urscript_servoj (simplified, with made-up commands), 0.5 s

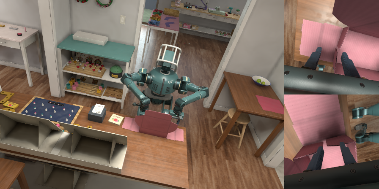R joints 115 22 -114 70 -57 91 -46, 522 -133 74, -14 2 -99, -99 4 14, 42. L joints 118 23 -111 75 -67 84 -133, 548 120 106, 10 -1 -99, -1 -100 1, 51. Torso joints 242. Base. Camera 1759 -165 1233, -80 0 -59, -12 98 16
right: servoj([2.0060, 0.3788, -1.9924, 1.2232, -0.9922, 1.5835, -0.7967])
right: rq_move(158)
left: servoj([2.0602, 0.3942, -1.9290, 1.3037, -1.1626, 1.4717, -2.3277])
left: rq_move(136)
set_torso([0.242])
set_base([0.000, 0.000, 0.0000])

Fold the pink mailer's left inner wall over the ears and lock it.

right: servoj([1.9811, 0.3749, -2.0043, 1.2184, -1.0044, 1.5631, -0.8027])
right: rq_move(153)
left: servoj([2.0167, 0.5505, -1.9827, 1.2361, -1.1599, 1.5325, -2.5547])
left: rq_move(254)
